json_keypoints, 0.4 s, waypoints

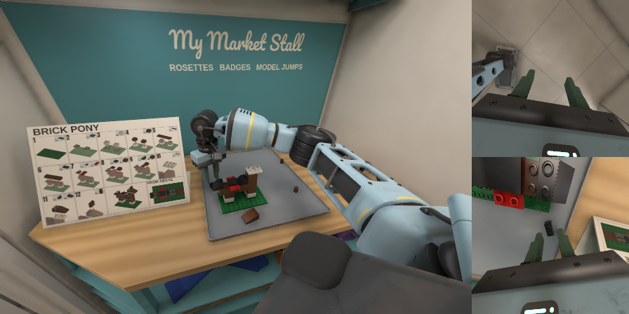R 581 -325 921, -1 -2 -100, 7 100 -2, 29. L -33 293 260, -32 0 -95, 1 100 0, 60. Base. Head -45 31. Camera 194 -64 1286, 61 -61 -52, -71 -71 0
{"right": {"points": [582.2, -322.9, 1040.9, 579.5, -349.0, 921.3, 582.9, -300.4, 920.5]}, "left": {"points": [4.8, 293.7, 374.1, -33.0, 333.6, 260.1, -33.5, 253.3, 260.5]}, "base": [0.0, 0.0, 0.000], "head": [-0.784, 0.542]}

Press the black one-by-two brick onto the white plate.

{"right": {"points": [581.9, -323.5, 1032.5, 579.7, -348.9, 912.7, 583.5, -300.3, 912.3]}, "left": {"points": [4.6, 293.6, 374.1, -33.2, 333.5, 260.1, -33.6, 253.2, 260.5]}, "base": [0.0, -0.3, 0.000]}
